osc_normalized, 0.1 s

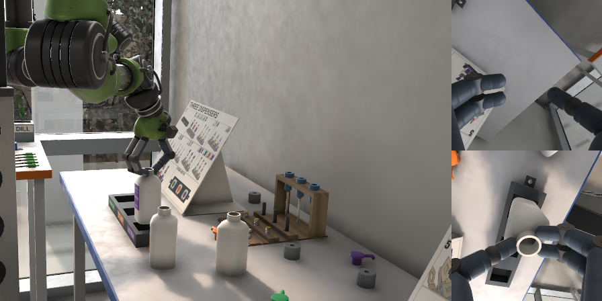R 241 -109 154, -8 0 -100, -99 -13 8, 18, tips 0 -17 128, 12 18 130, -12 18 130. L 367 385 243, 0 0 -100, -34 94 0, 45, tips 0 32 130, 12 -31 131, -12 -31 131. Base. Camera -393 -1109 464, 64 74 -20, 76 -65 5

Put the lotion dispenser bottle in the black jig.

[0.000, -0.006, -0.026, 0.001, 0.000, -0.029, 0.96, 0.000, 0.000, 0.000, 0.000, 0.000, 0.000, 0.000, 0.000, 0.000, 0.000, 0.000, 0.000, 0.000, 0.000, 0.000, 0.28, 0.000, 0.000, 0.000, 0.000, 0.000, 0.000, 0.000, 0.000, 0.000, 0.000, 0.000, 0.000]
